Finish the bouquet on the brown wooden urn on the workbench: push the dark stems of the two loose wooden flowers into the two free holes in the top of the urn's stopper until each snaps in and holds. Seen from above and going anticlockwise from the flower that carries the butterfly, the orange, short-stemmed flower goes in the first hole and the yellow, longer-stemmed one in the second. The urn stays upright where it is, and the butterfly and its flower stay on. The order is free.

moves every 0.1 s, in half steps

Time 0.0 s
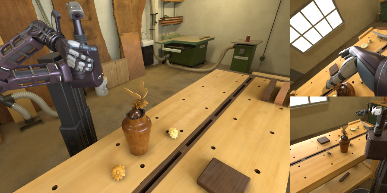C528 R455527375592535519513520403081t513490603i518589604m503590605r489590602l476588586e358547378

R503500503
hold
Ri501500500r500491501l500498501
Rm501500500r500464495l502480506
Ri502500500m502500500r502446473l505455497
Rr502455456l506448474
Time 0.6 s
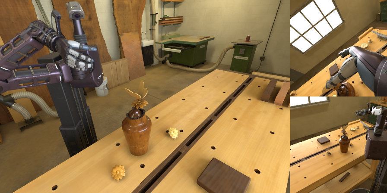C528 R455527375592535519513520403081t513490603i519589604m504590605r489555597l478568591e358547378

Rl504465460
hold
Rl500499486
Rt500501500i500499500m500499500r500501495l500501495
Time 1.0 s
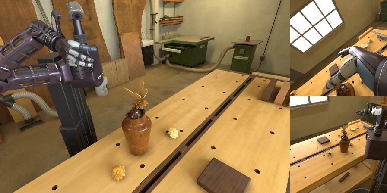C528 R455527375592535519513520403081t513489603i520589604m505590605r491533559l482532552e358547378

R504512499499496502500t500505501i500493501m500495500
R506532492498488507500
R510554483496480509500t500505501m500495500r500500499
R512576476494472514500t500507501i500498500m500498500
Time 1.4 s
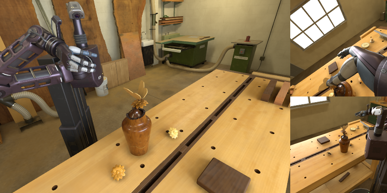C528 R456534373588539526520520404077t513494604i520582605m505585605r491534555l482533550e358553377

R513590471492468517500t500517502i500493501m500494500r500500498l501500498
R513594473492468517500t500501500i500501500m500498500r500499500l501500500
R511592474490468515500i500502500
R511594474488468516500t500492499r500500501l500500501e509548502
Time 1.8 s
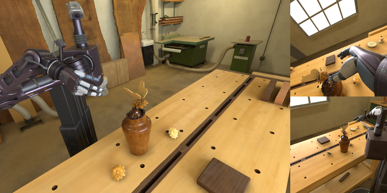C528 R457553367575549543540518410068t513501605i520581606m505581605r491533555l482533550e359565378

R513596473488468516500e513542496
R513598473487468514500e513534496
R513598473485468513500e517526493
R512598476485468513500e520524490
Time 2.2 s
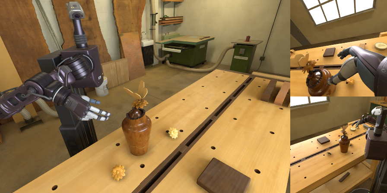C528 R459574362559560555559515420073t513497605i520582606m505582605r491534556l482533550e361573377

R512598476485468513500e523524487
R514598475484470511500e523524487
R514598475484470509500e529520483
R512596478484470509500e530520483
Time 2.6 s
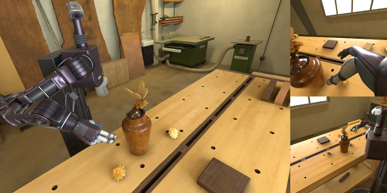C528 R461595356541569559574513434073t513497605i520582606m505582605r491534556l482533550e367579375

R510596478484470509500e532520482
R510596478483470507500e537524483
R512598478483470505500
R512598478483472505500
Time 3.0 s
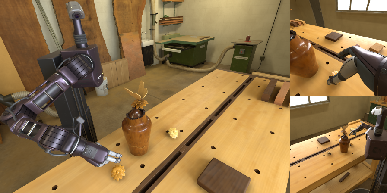C528 R462617351524577559587510451073t513497605i520582606m505582605r491534556l482533550e374584371

R510586483485476504500
R507568488488480503500
R506540492492488500500
R503516497
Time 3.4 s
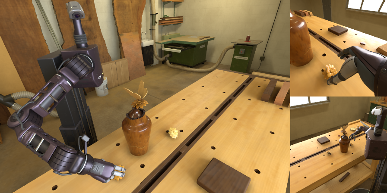C528 R463631347514582555593508464073t513497605i520582606m505582605r491534556l482533550e381587369

R501502502498498501500
hold
hold
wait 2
R503498503
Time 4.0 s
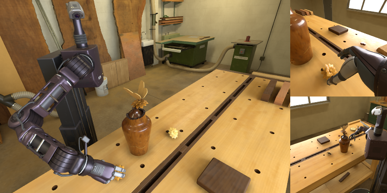C528 R463632347514583555593508464073t513497605i520582605m505582605r491534556l482533550e381587368

hold
hold
R503502503i500499500m500499500
R505516509499500502500t500504501i500498500m500497500
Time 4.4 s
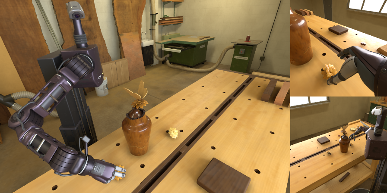C528 R463632347514583555593508464073t513497605i520582606m505582605r491534556l482533550e381587368

R506532515t500518501i500491501m500491500r500500498l500500498e506518507
R507540517497500503500t500507501i500497501m500497500r500500499l501500500
R505542517t501519500i500491501m500491500r500500498l500500498
R504532515t500491498i500504499m500505500r500500501l500500501
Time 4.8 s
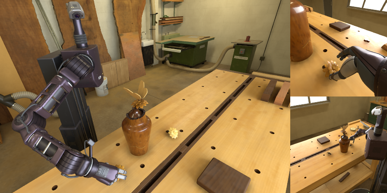C528 R464641350512584553593509464050t513511606i520574607m505574605r492534554l482533549e382590370

R504522513
R504518513
R504516513
R504514513
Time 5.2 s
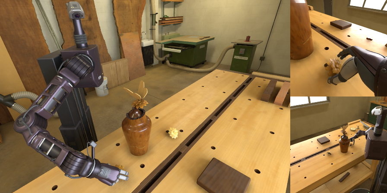C528 R465644353512584553593509464068t513499604i520580605m505580605r492534555l482533550e382592371

R503512512t500499500
R503510510
R502508506
R501504504
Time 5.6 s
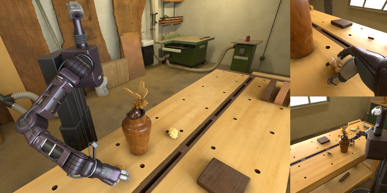C528 R465647354512584553593509464069t512498604i520580605m505581605r492534555l482533550e382593371

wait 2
R499502502t500506500i500495500m500495500
R497502503499500502500t500507500i500489500m500489500
Rm500488500
Rt500506500i500495500m500495500
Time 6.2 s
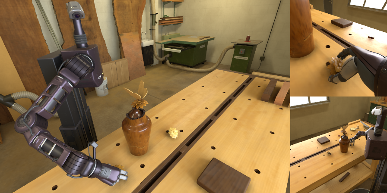C528 R465647354512584553593510464056t513504604i520572605m505574605r492534555l482533550e382593371

Rt500503500i501500500m500499500
Rt500508500i500498500m500497499r500500499l501500499
Rt501510500i499495500m500495499r500500497l501500498
hold
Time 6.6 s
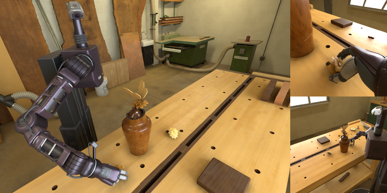C528 R465647354511584553593510464054t512506604i520572605m506574605r492534554l482533549e382593371

R501498504t501509500i499493500m500494500l501500498
R501492504r500500498l500500498
R501486502r500500498
R501478502i500494500r500500498l500500498
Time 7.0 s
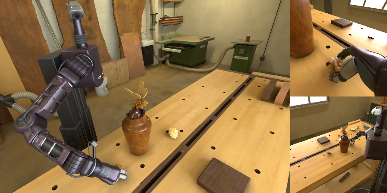C528 R464646354511584553593510464053t513506604i520571605m506572605r492533552l482533547e382592371

R502468501
R503464503t500510500r500500498l500501498
R503476503
R501490502
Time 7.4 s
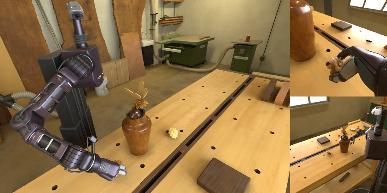C528 R465640354511584553593510464053t513506604i520571605m506572605r492533550l482534545e380589370

Rt501510500r500501498l500501498
hold
hold
R503496503
R503486503e502492501
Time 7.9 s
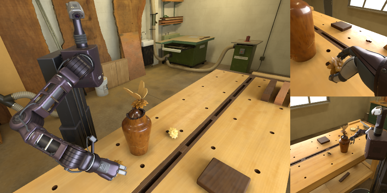C528 R464639354511584553593510464053t513506604i520571606m506572605r492534548l482535543e380589370

R501472502r500501499e503476503
R501458502e502460501
R501448504e499452498
R501444504e499452498
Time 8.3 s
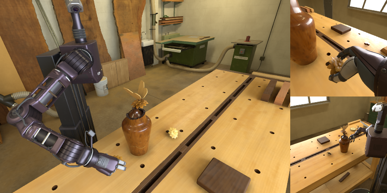C528 R465631354511584553593510464053t513506604i520571606m506572605r492535547l482535543e380581370

R502448501e499454498
R502458501e502460499
R502462501e502462499
R501462502e500462500
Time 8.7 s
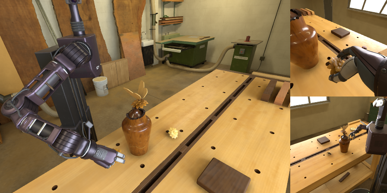C528 R465621354511584553593510464053t513506604i520571606m506572605r492535547l482535543e380572370

R501462504e500462500
R501460504e502462499
R501460504e502462501
R502464501e502462501
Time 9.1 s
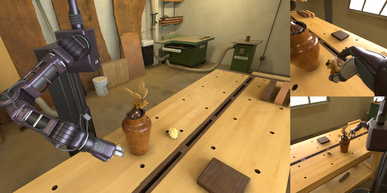C528 R464613354511584553593510464053t513506604i520571606m506572605r492535547l482535543e380564370

R502472501e504466501
Re504482501
hold
hold
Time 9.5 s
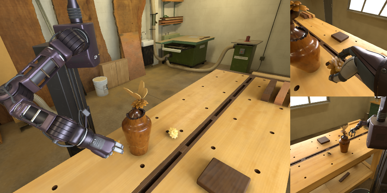C528 R465610354511584553593510464053t513506604i520571606m506572605r492535547l482535543e380560370

hold
hold
R493486506496492499500
R486474508489484499500
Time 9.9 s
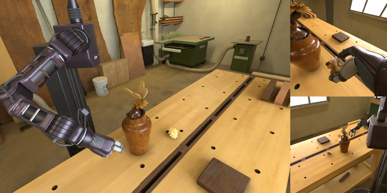C528 R464609354510585552594509466053t513506604i520571606m506572605r492535547l482535543e380559370

R479464512485476498500
R473460516483470499500
R474458518483466499500
R476458519485466500500
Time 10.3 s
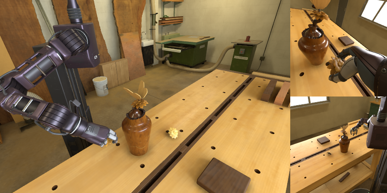C528 R458600357501591542599505488053t513506604i520571606m506572605r492535547l482535543e376555370

R479458523485464500500
R482462524485464500500
R484464523487464500500e493466490
R486464525487464500500e494452485
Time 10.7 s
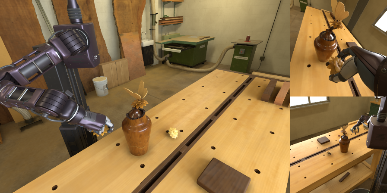C528 R453592361491595531599505513053t513506604i520571606m506572605r492535547l482535543e374549369

R489464526487464500500e497450484
R491466526487464500500e502452485
R492468523488464501500e504450484
R494470523488464501500e510446483
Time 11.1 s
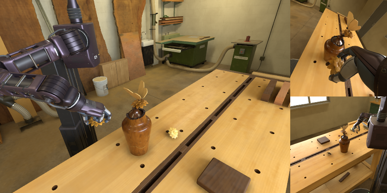C528 R450585365485597519592507538053t513506604i520571606m506572605r492535547l482535543e373538366

R496470522488464501500e512452484
R498472521487464500500e513452486
R500474523489462499500e518450484
R502474522490462501500e522452483
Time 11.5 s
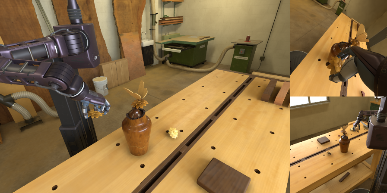C528 R450580369482598506579511561053t513506604i520571606m506572605r492535547l482535543e376527363

R506476521490464503500e527454486
R508478521490464503500e527454486
R509482522490464503500e532458487
R509482522492462502500e534464488
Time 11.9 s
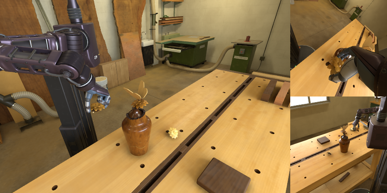C528 R451575373480598493560517578053t513506604i520571606m506572605r492535547l482535543e382518360

R511482524492462502500e534468488
R513484523492462502500e540468488
R514488525492462502500e545470489
R514490525495462504500e543474490
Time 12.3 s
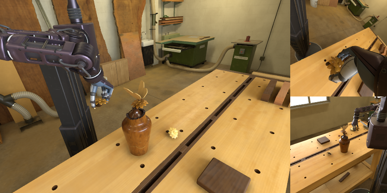C528 R453572377482597483535522591053t513506604i520571606m506572605r492535547l482535543e390511358

R515490525495462504500e543482490
R515492525495462504500e545484491
R515494525495464504500e543488492
R515494525497464503500e546492493
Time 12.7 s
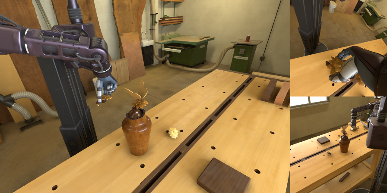C528 R456571381485596475509526596053t513506604i520571606m506572605r492535547l482535543e400508356

R514496525497462503500e544498493
R514498525497462503500e548504494
R515500525497462503500e546510493
R515502525499462502500e546512495
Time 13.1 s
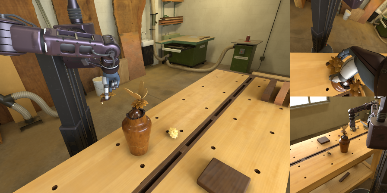C528 R459570385490595470485528595053t513506604i520571606m506572605r492535547l482535543e410509354

R515504525499462504500e547502497
R515504525499462504500e555490503
R515506525499462504500e554482505
R516508527501462504500e555472511
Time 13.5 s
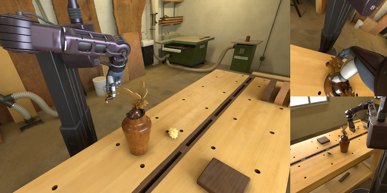C528 R462572390497595468455527585053t513506604i520571606m506572605r492535547l482535543e421508354

R518508526501462504500e560452520
R518508526501462504500e567440530
R518510526501462504500e569438538
R518512526501462504500e566444541
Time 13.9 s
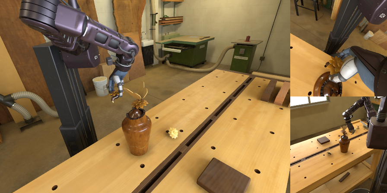C528 R466574395503595468433525569053t513506604i520571606m506572605r492535547l482535543e435496361

R519510524501462502500e565456544
R521508521501462502500e557474538
R523508521501462504500e551488531
R523508521501462504500e548496530
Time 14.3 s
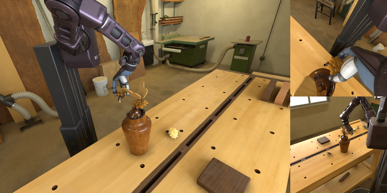C528 R471576399509595471415523548053t513506604i520571606m506572605r492535547l482535543e448489369

R523508521501462502500
R525508522499462502500
R526508524499462502500
R526508524499462502500
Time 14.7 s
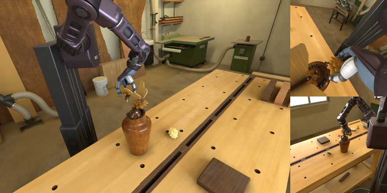C528 R476578403514595473406521526053t513506604i520571606m506572605r492535547l482535543e458489376

R526508526499462502500
R524508526499462504500
R520508525501468504500
R514506521501478502500t501510500i498494500r499501500e521510515
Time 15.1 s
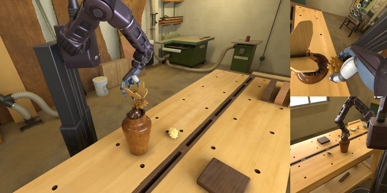C528 R482580409518596478402518498053t513506604i520571606m506572605r492535547l482535543e467489384

R508502512500488500500
hold
hold
hold
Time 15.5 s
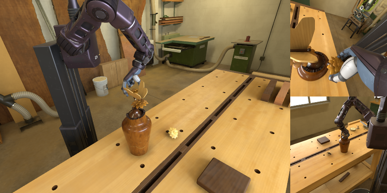C528 R483580409519596478402518495053t513506605i519572606m505572605r491536547l482535543e468490384

hold
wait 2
R494500502
hold
hold
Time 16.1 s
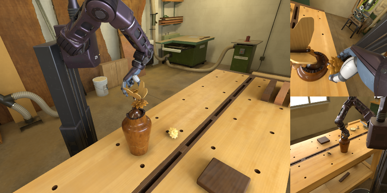C528 R482580409519596478402519495053t513506605i519572606m505572605r491536547l482535543e468490384

hold
R502502493493498506500
R506506484487498512500
R507510479484498515500
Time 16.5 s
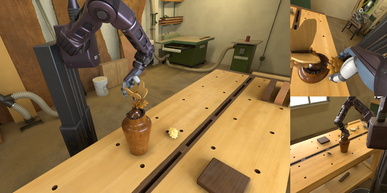C528 R483581407515595475401514493053t513506605i519572606m505572605r491536547l482535543e470491386

R506508477483498513500t499510500i500494500
R505506480488498508500
R502502485
R500500487
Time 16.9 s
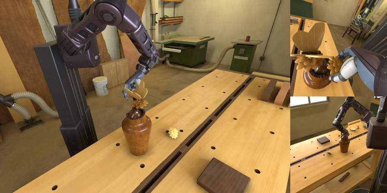C528 R484582402509594467401507491053t512506605i520571606m505572605r491536547l482535543e473493388

R499500490500500500500
R500500492
R501500496
hold
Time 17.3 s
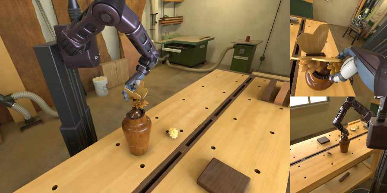C528 R484582400509594467401507491053t512506605i520571606m505572605r491536547l482535543e472493387

hold
hold
R496500501501500498500
R496502499503502495500t502510499
R496502499501502496500
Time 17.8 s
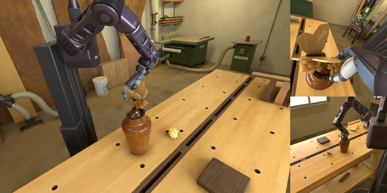C528 R484583400511594468401508492053t512506605i520571606m505572605r491536547l482535543e471493386

hold
R499500502
R499502504
hold
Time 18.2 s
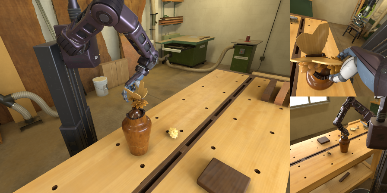C528 R484583400511594468401509492053t513506604i520571606m505572606r491536547l482535543e471494386

R499502502
hold
hold
hold
Rt499509500
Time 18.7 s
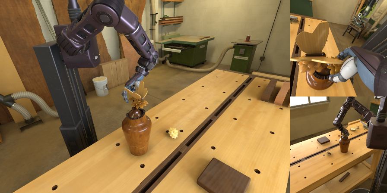C528 R484583400511594468401509492053t513506604i520571606m505572606r491536547l482535543e471494386

hold
R499500502
hold
hold
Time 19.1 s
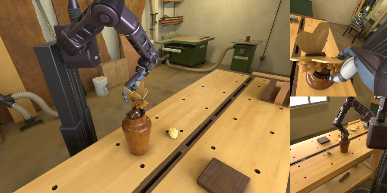C528 R484584400511594468401509492053t512506604i520571606m505572606r491536547l482535543e471494386

R499500504
hold
Rt501510500
hold
hold
